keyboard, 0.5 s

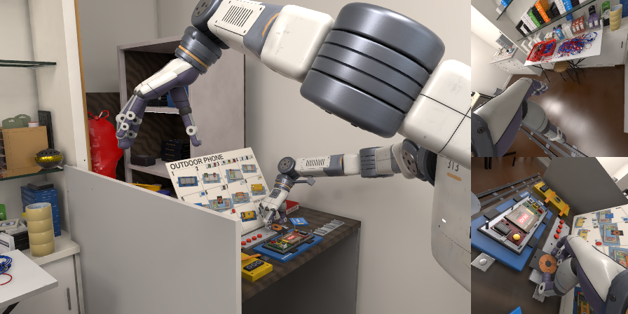R 136 485 1216, 0 100 0, -68 0 -73, 26, tips 17 19 107, 16 74 108, 6 45 63, -10 43 56, -22 42 50. L -128 86 623, 0 100 0, 100 0 1, 96, tips 15 12 123, 21 -106 124, 4 -106 125, -13 -107 122, -28 -104 102. Base. Camera 1311, 0 18 98, 100 1 0

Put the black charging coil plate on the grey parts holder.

R> f3 x15
